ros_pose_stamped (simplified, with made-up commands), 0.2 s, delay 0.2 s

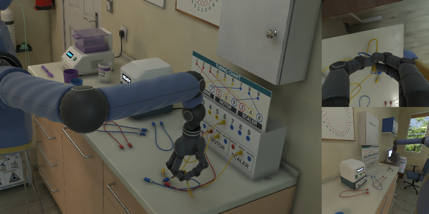R 653 -569 1009, 0 5 -100, -100 5 0, 0, tips 0 -13 160, 15 1 159, -15 12 162. Base. Camera 79 -1747 1909, 33 84 -44, 94 -34 5
pose: {position: {x: 0.6531, y: -0.5693, z: 1.0089}, orientation: {x: -0.688, y: 0.725, z: 0.017, w: 0.015}}
gripper: {position: 0.0000}
thumb: {thumb_x: 0.0000, thumb_y: -0.0129, thumb_z: 0.1601}
index: {index_x: 0.0152, index_y: 0.0006, index_z: 0.1591}
middle: {middle_x: -0.0152, middle_y: 0.0119, middle_z: 0.1615}
base: {forward: 0.0000, left: 0.0000, turn_left: 0.000}

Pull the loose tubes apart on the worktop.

pose: {position: {x: 0.6523, y: -0.5915, z: 0.9746}, orientation: {x: -0.708, y: 0.706, z: 0.005, w: 0.002}}
thumb: {thumb_x: 0.0000, thumb_y: 0.0028, thumb_z: 0.1490}
index: {index_x: 0.0152, index_y: -0.0082, index_z: 0.1531}
middle: {middle_x: -0.0152, middle_y: -0.0032, middle_z: 0.1534}
